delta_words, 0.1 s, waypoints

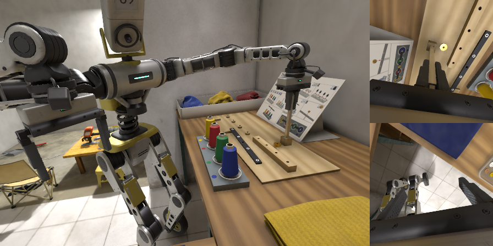R -233 170 305, 0 100 0, -61 0 -79, 110. L 410 226 680, 0 100 0, -98 0 -19, 12. Base. Camera 1208, -3 35 93, 100 9 0

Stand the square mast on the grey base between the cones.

R right 1 down 1 L up 40 tipaway 0 close 11 B500500500
